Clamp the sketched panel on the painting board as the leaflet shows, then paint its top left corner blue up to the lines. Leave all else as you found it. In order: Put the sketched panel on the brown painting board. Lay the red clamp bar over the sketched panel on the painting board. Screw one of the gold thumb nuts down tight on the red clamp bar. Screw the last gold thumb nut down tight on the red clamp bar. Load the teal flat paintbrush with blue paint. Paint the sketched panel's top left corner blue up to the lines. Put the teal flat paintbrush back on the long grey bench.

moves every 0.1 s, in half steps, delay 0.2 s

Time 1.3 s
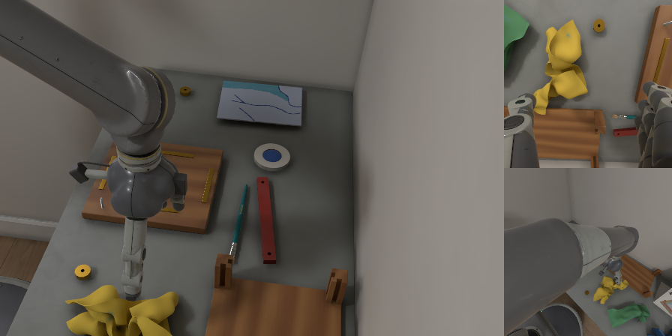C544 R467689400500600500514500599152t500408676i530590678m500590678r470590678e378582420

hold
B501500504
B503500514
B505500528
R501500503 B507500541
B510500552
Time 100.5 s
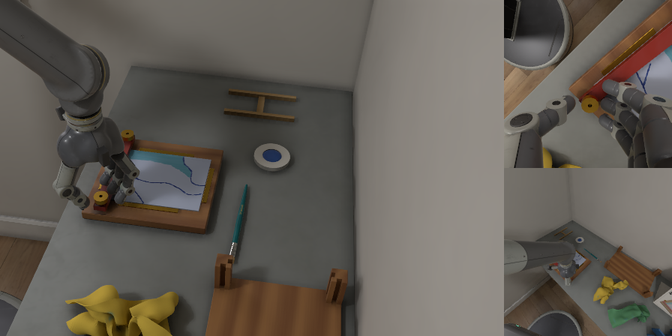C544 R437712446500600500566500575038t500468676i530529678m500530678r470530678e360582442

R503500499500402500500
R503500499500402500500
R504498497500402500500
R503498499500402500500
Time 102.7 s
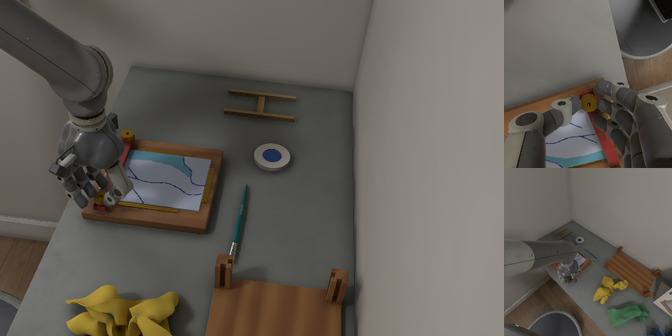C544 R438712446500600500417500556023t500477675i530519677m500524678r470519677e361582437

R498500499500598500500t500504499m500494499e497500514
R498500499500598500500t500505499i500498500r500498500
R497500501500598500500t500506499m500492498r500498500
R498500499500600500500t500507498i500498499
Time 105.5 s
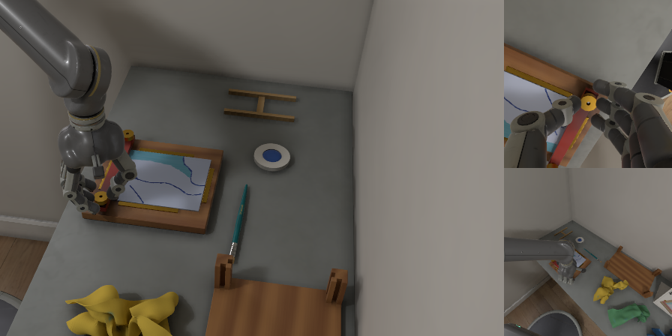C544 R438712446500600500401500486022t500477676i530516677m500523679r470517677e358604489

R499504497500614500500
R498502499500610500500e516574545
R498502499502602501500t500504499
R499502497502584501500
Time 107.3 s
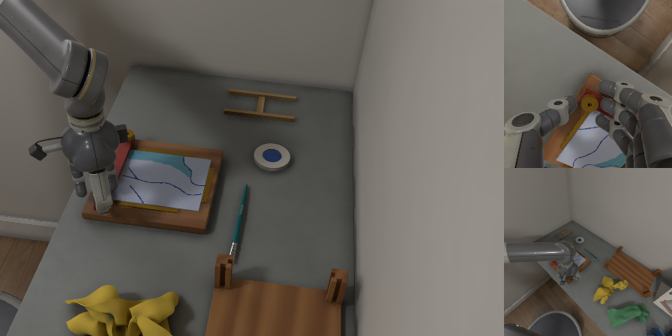C544 R438712445500600500465500594039t500470676i530527678m500531678r470526677e364635510

R500500500500482500500m500499500
R502500501500438500500
R502500501500402500500m500499500r500501500
R502498501500388500500
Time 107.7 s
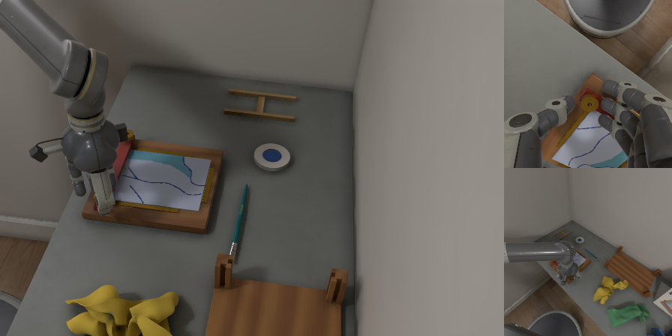C544 R438712445500600500446500584039t500468676i530529678m500530678r470529678e363630508

R502498501500386500500
R501500503500386500500e486418439
R501500503500388500500
R501498503500388500500
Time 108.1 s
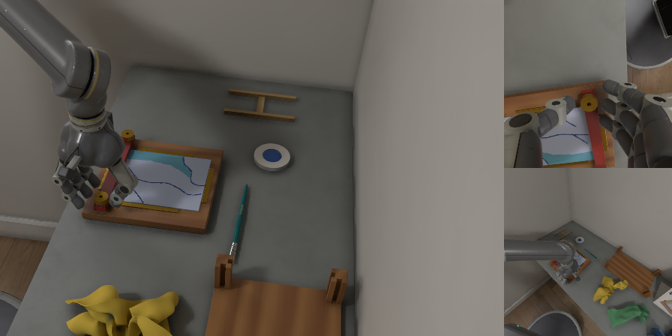C544 R438712446500600500401500513039t500468676i530529678m500530678r470529678e360612497

R499498502500388500500
R499500502500388500500
R499500502501388498500
R498500503501388498500
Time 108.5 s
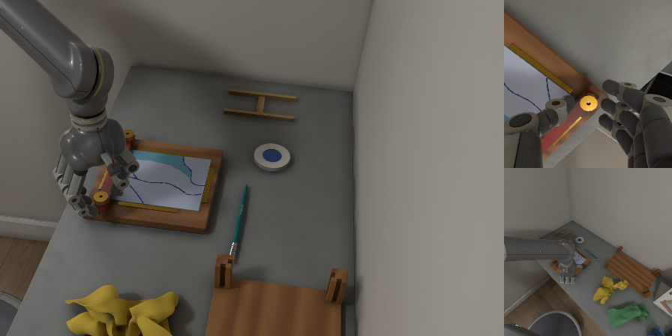C544 R438712446499600500426499432039t500468676i530529678m500530678r470530678e358598481

R497498501500388500500
R497498501500388500500
R497498501500386500500
R497500501500388500500
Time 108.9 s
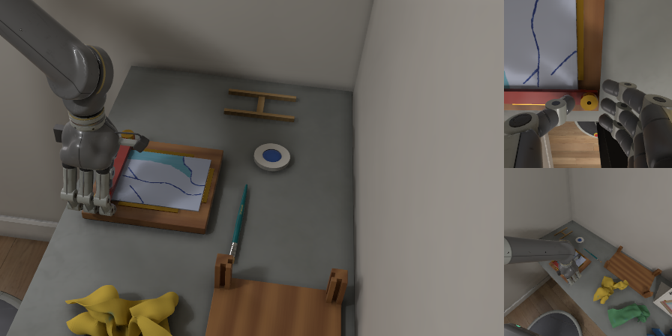C544 R438712447500600500504500400039t500468676i530529678m500530678r470530678e358588464

R498500499500388500500
R498500499500390500500
R498498499500394500500
R498498499500396500500
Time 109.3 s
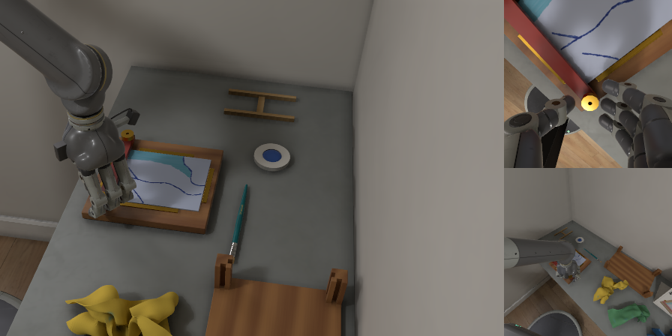C544 R437712447500600500579500439039t500468676i530529678m500530678r470530678e358584452

R499500497502398501500
R499500497502398501500
R499500497500398500500e503496486
R499500497500396500500
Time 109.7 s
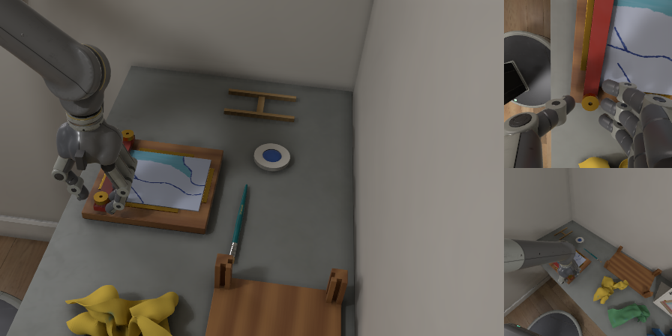C544 R437712446500600500599500513039t500468676i530529678m500530678r470530678e359582446

R499500497500396500500
R502500497500398500500
R501500498500402500500
R503500499500402500500
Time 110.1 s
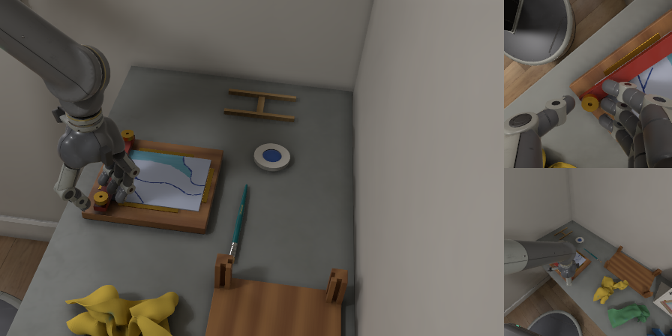C544 R437712446500600500560500580039t500468676i530529678m500530678r470530678e360582442

R501500498500402500500
R501500498500402500500
R503500499500402500500
R504500500500402500500e503502499
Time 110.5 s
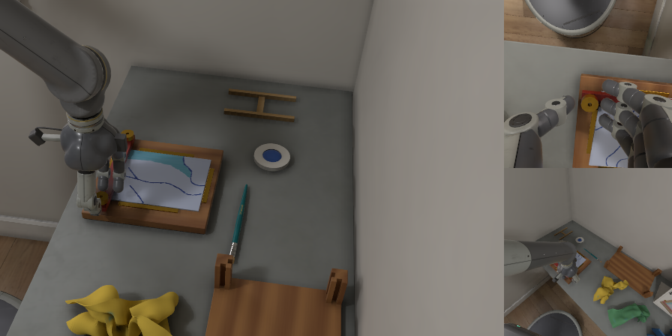C544 R437712445500600500489500599039t500468676i530529678m500530678r470530678e361581439

R502500501500402500500
R502500501500402500500
R503498499500420500500
R500500500500460500500
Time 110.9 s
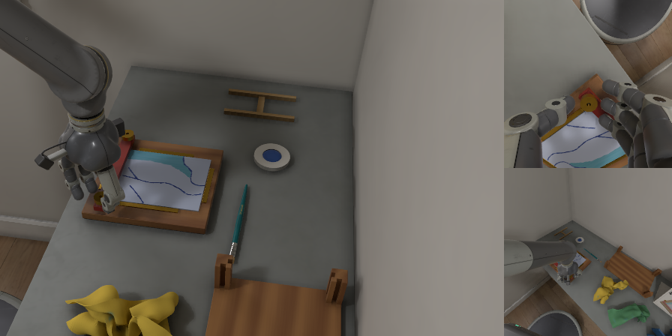C544 R438712446500600500430500572039t500468676i530529678m500530678r470530678e361582439

R499500502500490500500
R500500500
hold
Rt500507500i500493500m500493500r500493500
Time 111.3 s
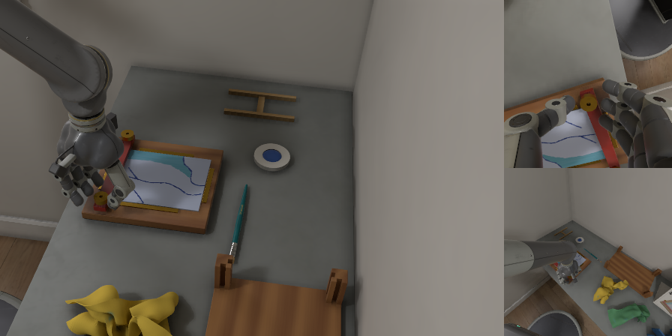C544 R438712446500600500413500550039t500468676i530529678m500530678r470530678e361581438

Rt500512500i500488500m500488500r500489500
Rm500488500r500489500
Rt500501500i500500499m500500499r500501500
Rt500501498i500502499m500499498r500502499
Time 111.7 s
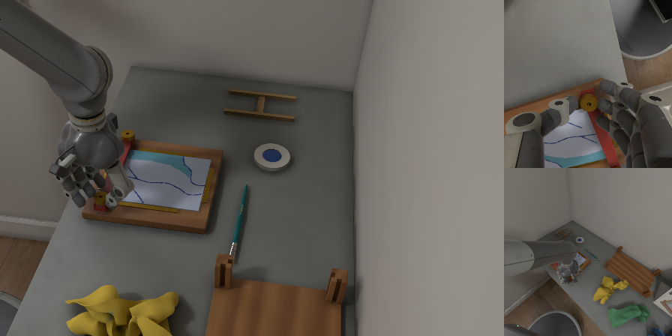C544 R438712446500600500413500550026t500475676i530522678m500524678r470523678e361581438

Rt500506497i500501499m500496498r500501499
Rt500510496i500497499m500494498r500496499
hold
R500500500500520500500t500509497i500495499m500491498r500495499
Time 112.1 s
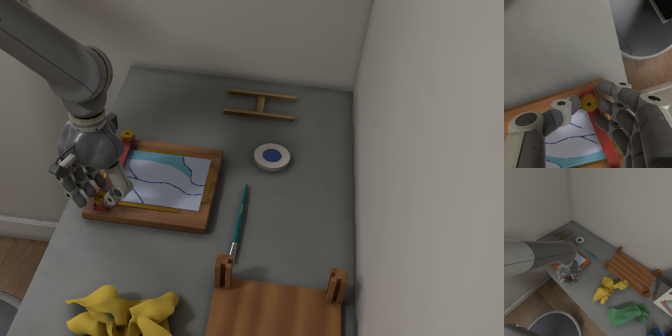C544 R438712445500600500413500550023t500478674i530521677m500524678r470522677e361581438

R497500501500558500500t500509497r500496499
R497500501500588500500i500496500m500490498
R497500501500598500500
R496500503500598500500i500498500m500489497r500498500
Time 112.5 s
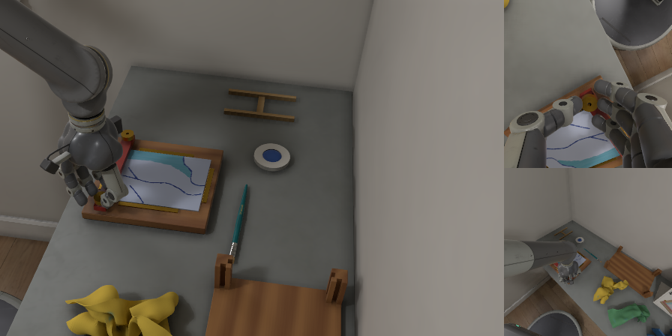C544 R438712445500600500439500579021t500480674i530516676m500524678r470517676e361581438

R498500503500598500500t500508498
R499502502500600500500m500489497e497502517
R499502502500600500500t500509498i500499500m500489497
R501500503500598500500m500488497r500499500
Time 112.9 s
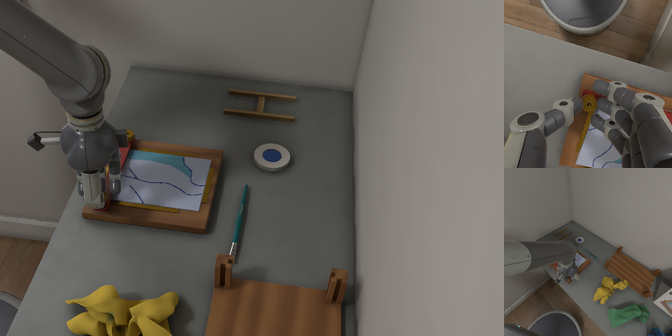C544 R437712446500600500510500599020t500481674i530515676m500524678r470515676e360582441

R501502503500598500500t500509497i500498500
R501502503500600500500t500509497m500487497r500498500
R502502501500602500500m500487496
R502502501500604500500t500509497m500486496e499504522
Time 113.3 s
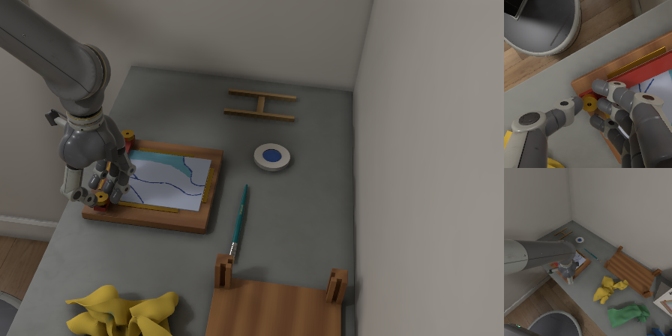C544 R437712446500600500576500565020t500481675i530513676m500524679r470514676e360582443

R502502501500604500500
R502502501501604498500
R503502499501602498500
R503502499500604500500e499508534
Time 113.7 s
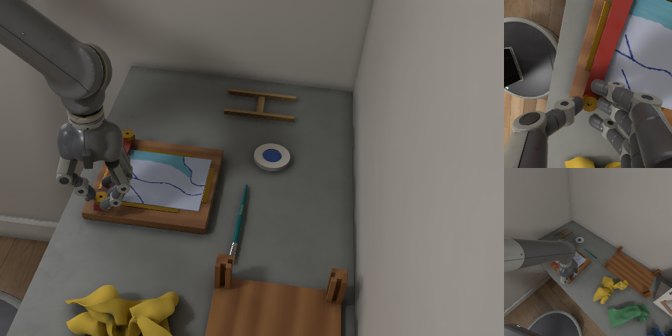C544 R438712447500600500600500491019t500482674i530513676m500524679r470513676e359583448

R503504499500608500500t500506498m500487496r500501500
R504504497500610500500t500502500i500502501m500489497r500503501
R502502497500612500500t500500501i500503501m500490497r500504501
R502504497499612502500
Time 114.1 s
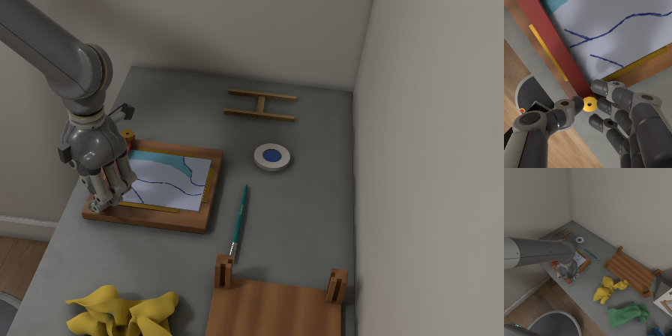C544 R438712447500600501562500421019t500481675i530513676m500524679r470514676e359584455

R499504497499614502500t500502500e498526565
R499504497498614499500
R499504497498614499500
R499504497500614500500
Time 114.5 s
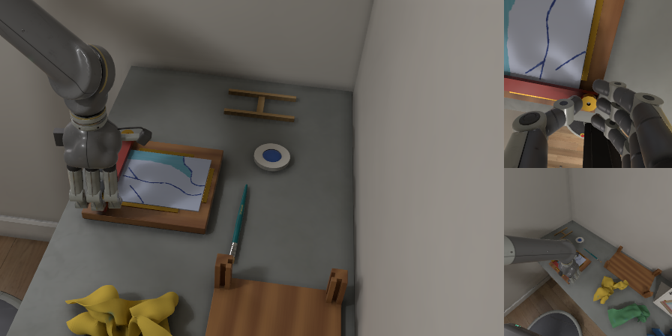C544 R439712446500600500490500400020t500480676i530515677m500523679r470517677e358588464

R499504497500614500500
R498504499499614502500
R498504499499614502500
R499504497500612500500
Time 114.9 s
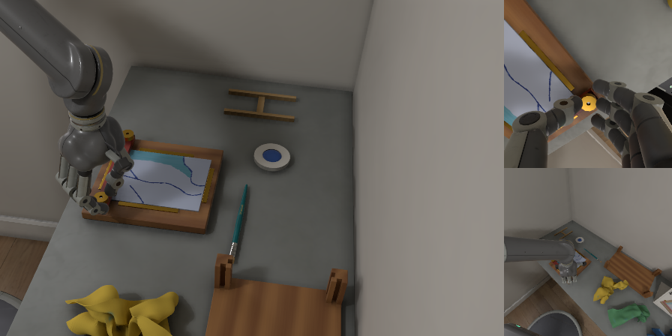C544 R438711446500600500412500453019t500479676i530515677m500521678r470517677e358600484

R499504497500612500500
R499504497500614500500
R499506497500614500500m500494498
R498506499502614501500
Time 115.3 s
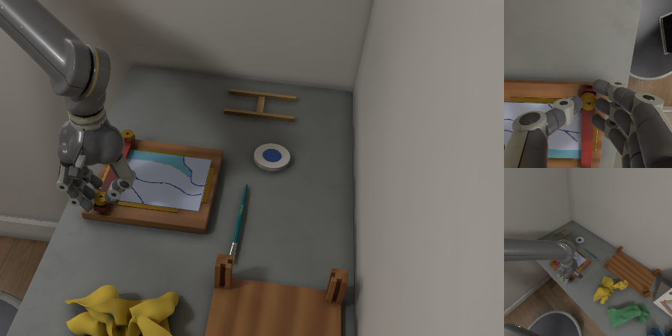C544 R438711446500600499403500526018t500479676i530516677m500521678r470517677e359612497

R499506502502614501500t500504499m500494499
R502506501500588500500m500495499
R499506497500542500500
R499506497
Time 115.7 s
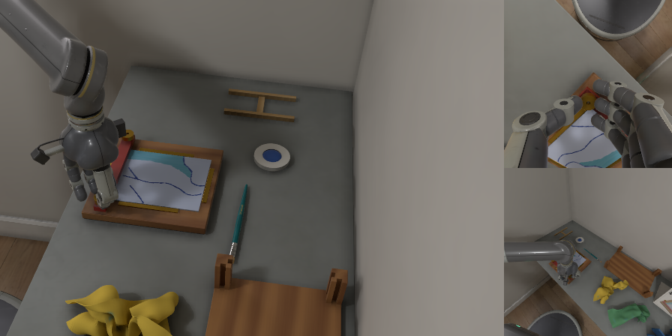C544 R438711446500600499460501592017t500480676i530516677m500520678r470517677e363634510

R499506497501502503500
hold
hold
R500500500500500500500
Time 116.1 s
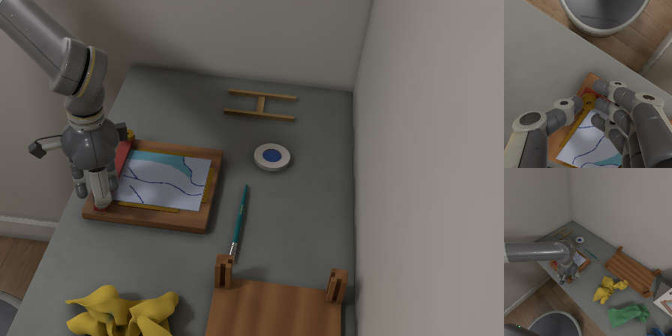C544 R438711446500600500465500594018t500480676i530516677m500521678r470517677e364635510

hold
hold
Rr500499500
R500500500
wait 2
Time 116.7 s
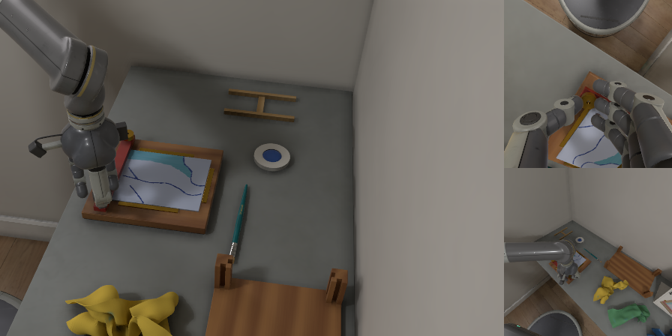C544 R438711446500600500466500594016t500480676i530516677m500520678r470517677e363635510

Rt500504498
R500500500
Ri500499500
hold
Rm500497500
hold
Rt500498500i500503500m500500501r500503500
Rt500491501i500510501m500506500r500509501
Rt500485502i500514501m500511500r500513501
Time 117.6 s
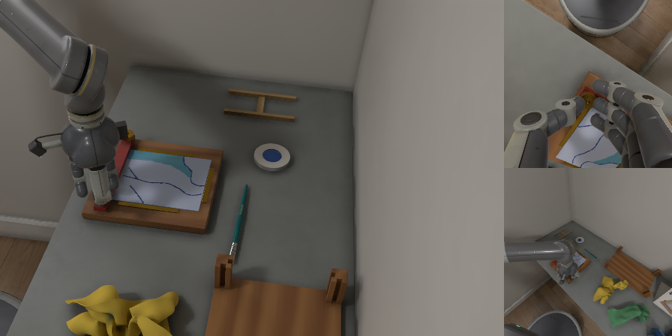C544 R438711446500600500465500594011t500483674i530515677m500518678r470516677e363635510

Ri500512501m500512500r500511501
hold
hold
Rm500501500
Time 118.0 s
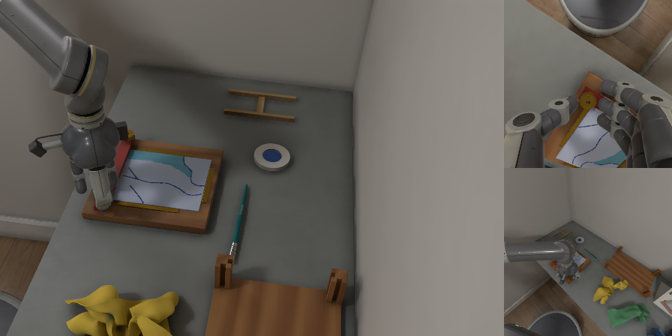C544 R438711446500600500465500594035t500470676i530528678m500529678r470528678e363635510

hold
Rt500499500
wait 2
R501506498500450500500
R502514497500402500500
R502512497500386500500
R500506500500386500500e484416450
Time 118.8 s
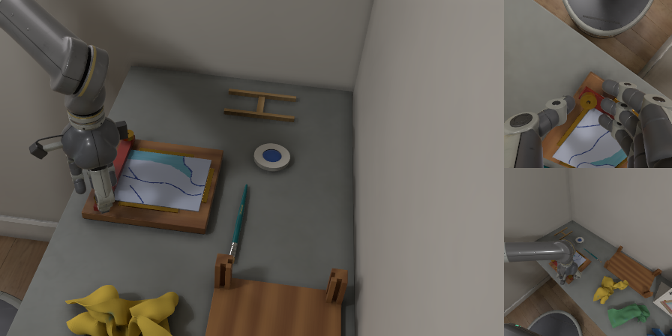C544 R438711446500600500452500588038t500468676i530529678m500530678r470529678e363632509

R501504503500386500500
R502504501500394500500
R502502501498434499500
R500498500499478497500
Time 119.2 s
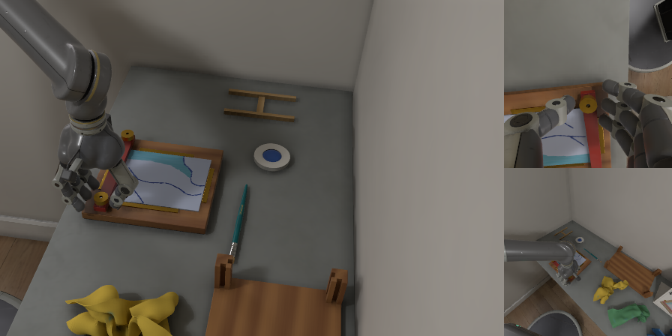C544 R438714446499600500402499519038t500468676i530529678m500530678r470529678e361614498

hold
R500500500
Rt500505500i500495500m500496500r500496500
R499496502t500513500i500488500m500488500r500488500
